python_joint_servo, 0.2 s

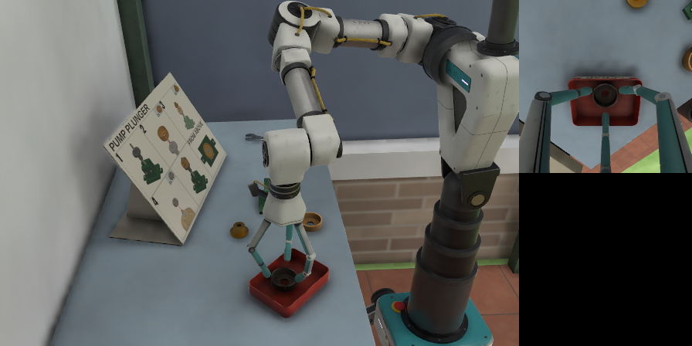R joints 108 -5 -108 94 102 -70 -97, 493 203 866, 0 0 -100, -98 -20 0, 61, tips 0 -37 199, 32 18 199, -32 19 199. Torso joints 302. Camera 613 975 1625, -8 -83 -55, -99 11 -3
arm.servo_j([1.880, -0.083, -1.892, 1.639, 1.789, -1.226, -1.693])
arm.gripper.move(0.061)
arm.move_thumb(0.000, -0.037, 0.199)
arm.move_index(0.032, 0.018, 0.199)
arm.move_middle(-0.032, 0.019, 0.199)
torso.move(0.302)

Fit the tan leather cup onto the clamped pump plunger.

arm.servo_j([1.947, -0.004, -1.849, 1.749, 1.827, -1.255, -1.730])
arm.move_thumb(0.000, -0.036, 0.199)
arm.move_index(0.033, 0.019, 0.199)
arm.move_middle(-0.032, 0.019, 0.200)
